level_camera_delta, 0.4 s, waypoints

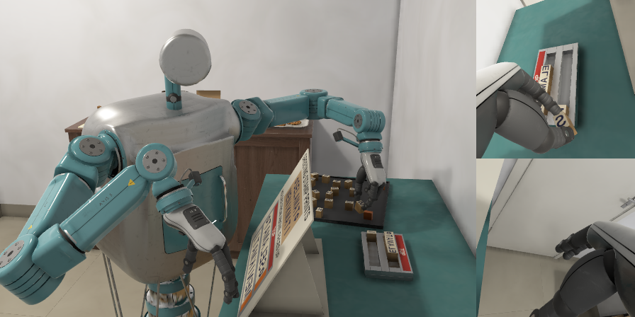R -65 473 733, 0 100 0, 71 0 -71, 96, tips 15 -12 123, 21 106 124, 4 106 125. L 320 544 1201, -28 95 11, -37 -21 90, 8, tips 15 -32 124, 15 -65 125, 7 -44 63. Base. Camera 650, -1 32 95, 100 3 0

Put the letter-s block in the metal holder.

R500500500 L525513407490435490492t501485495i502515496m500500500
